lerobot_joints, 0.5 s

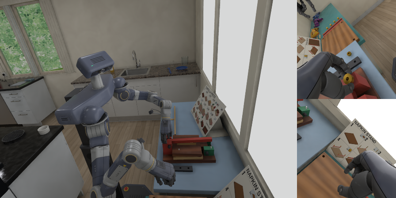R joints 73 45 -41 115 54 -105 -6, 414 -359 242, 0 0 -100, 99 17 0, 18, tips 15 24 125, 16 69 125, 7 44 74, -10 40 66, -22 39 59. L joints 44 64 -87 105 85 -68 -34, 380 34 142, -1 0 -100, 1 100 0, 18, tips 15 -31 124, 24 -64 125, 6 -63 125, -10 -43 56, -22 -42 51. Torso joints 658. Base. Camera 487 -846 887, -18 88 -43, 98 13 -13
{"right_j1.pos": 73.0, "right_j2.pos": 45.2, "right_j3.pos": -41.1, "right_j4.pos": 115.1, "right_j5.pos": 54.5, "right_j6.pos": -104.9, "right_j7.pos": -6.4, "right_grip.pos": 19, "right_thumb_x.pos": 15.0, "right_thumb_y.pos": 23.6, "right_thumb_z.pos": 124.8, "right_index_x.pos": 15.6, "right_index_y.pos": 69.1, "right_index_z.pos": 125.4, "right_middle_x.pos": 6.6, "right_middle_y.pos": 43.7, "right_middle_z.pos": 73.8, "right_ring_x.pos": -9.9, "right_ring_y.pos": 40.0, "right_ring_z.pos": 65.7, "right_little_x.pos": -21.6, "right_little_y.pos": 39.1, "right_little_z.pos": 59.0, "left_j1.pos": 43.6, "left_j2.pos": 63.6, "left_j3.pos": -87.3, "left_j4.pos": 105.2, "left_j5.pos": 85.3, "left_j6.pos": -68.0, "left_j7.pos": -34.0, "left_grip.pos": 18, "left_thumb_x.pos": 15.1, "left_thumb_y.pos": -31.0, "left_thumb_z.pos": 123.9, "left_index_x.pos": 23.7, "left_index_y.pos": -64.5, "left_index_z.pos": 125.4, "left_middle_x.pos": 5.6, "left_middle_y.pos": -62.9, "left_middle_z.pos": 124.6, "left_ring_x.pos": -10.0, "left_ring_y.pos": -42.9, "left_ring_z.pos": 55.8, "left_little_x.pos": -21.9, "left_little_y.pos": -41.9, "left_little_z.pos": 50.8, "t1.pos": 658.3, "forward.pos": 0.0, "left.pos": 0.0, "turn_left.pos": 0.0}

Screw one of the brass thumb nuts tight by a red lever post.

{"right_j1.pos": 73.1, "right_j2.pos": 45.2, "right_j3.pos": -41.0, "right_j4.pos": 115.2, "right_j5.pos": 54.5, "right_j6.pos": -104.9, "right_j7.pos": -6.4, "right_grip.pos": 18, "right_thumb_x.pos": 15.2, "right_thumb_y.pos": 22.8, "right_thumb_z.pos": 124.8, "right_index_x.pos": 15.5, "right_index_y.pos": 69.0, "right_index_z.pos": 125.4, "right_middle_x.pos": 6.5, "right_middle_y.pos": 43.9, "right_middle_z.pos": 73.9, "right_ring_x.pos": -9.9, "right_ring_y.pos": 39.9, "right_ring_z.pos": 65.7, "right_little_x.pos": -21.4, "right_little_y.pos": 39.1, "right_little_z.pos": 59.0, "left_j1.pos": 20.1, "left_j2.pos": 70.6, "left_j3.pos": -82.5, "left_j4.pos": 78.2, "left_j5.pos": 106.4, "left_j6.pos": -97.8, "left_j7.pos": -94.4, "left_grip.pos": 3, "left_thumb_x.pos": 16.1, "left_thumb_y.pos": -40.7, "left_thumb_z.pos": 121.4, "left_index_x.pos": 22.7, "left_index_y.pos": -57.5, "left_index_z.pos": 123.4, "left_middle_x.pos": 6.6, "left_middle_y.pos": -58.9, "left_middle_z.pos": 124.6, "left_ring_x.pos": -9.9, "left_ring_y.pos": -42.5, "left_ring_z.pos": 55.8, "left_little_x.pos": -21.4, "left_little_y.pos": -41.6, "left_little_z.pos": 51.0, "t1.pos": 658.7, "forward.pos": 0.0, "left.pos": 0.1, "turn_left.pos": 0.0}
